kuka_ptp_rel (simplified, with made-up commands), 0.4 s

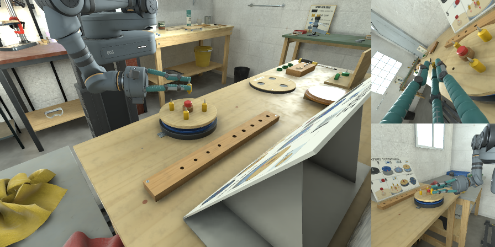R joints -49 120 77 121 33 89 -30, 424 115 964, 61 79 -9, 76 -62 -21, 21. Torso joints 818. Base. Camera 911 -285 1213, -66 53 -54, 64 77 -3

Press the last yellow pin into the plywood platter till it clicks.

PTP_REL {A1 0.41, A2 -0.65, A3 0.52, A4 -0.89, A5 -0.11, A6 0.43, A7 0.35}
GRIP(11.6)
